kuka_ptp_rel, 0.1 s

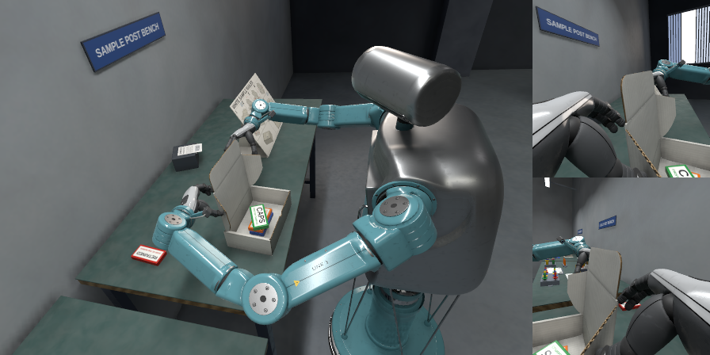R joints 71 34 -46 68 118 -68 -22, 586 -115 1007, -30 65 -70, 66 67 34, 68, tips 15 5 124, 21 88 125, 4 89 125. L joints 71 35 -45 68 118 -68 -22, 585 126 1008, -29 -66 -69, -67 66 -34, 68, tips 15 -5 124, 21 -88 126, 4 -88 125. Torso joints 255. Base. Camera 164 693 1604, 31 -73 -61, -94 -32 -10

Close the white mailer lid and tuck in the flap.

R: PTP_REL {A1 -0.26, A2 -0.38, A3 -0.30, A4 1.13, A5 -0.66, A6 1.04, A7 0.99}
R: GRIP(67.6)
L: PTP_REL {A1 -0.27, A2 -0.42, A3 -0.30, A4 1.16, A5 -0.69, A6 1.10, A7 1.00}
L: GRIP(68.6)
